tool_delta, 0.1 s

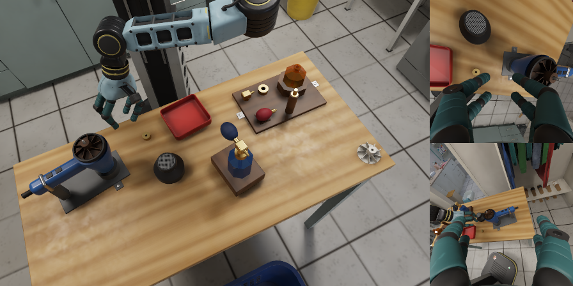R -605 413 459, 52 60 -61, -86 34 -39, 112, tips 19 -66 131, 19 66 131, -19 66 131, -19 -66 131. L -271 651 420, -18 94 -29, -72 -32 -61, 35, tips 19 25 131, 19 -26 131, -19 -25 131, -19 25 131. Base. Camera 824, -3 89 46, 100 4 0

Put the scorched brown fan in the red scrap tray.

R500500500500500500500 L507547469485509562499i500500500r500500500 B500500500
